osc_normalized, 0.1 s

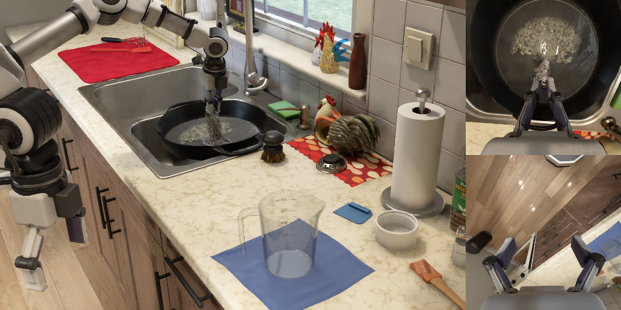R 564 -247 264, 0 0 -100, 0 100 0, 96. L 460 732 80, -15 14 -98, 65 76 1, 9. Camera 1000 -791 759, -27 84 -46, 96 28 -5

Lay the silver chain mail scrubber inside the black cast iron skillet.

[0.000, 0.000, 0.000, 0.000, 0.000, 0.000, -1.00, -0.012, 0.017, -0.086, 0.000, 0.000, 0.000, 0.89]
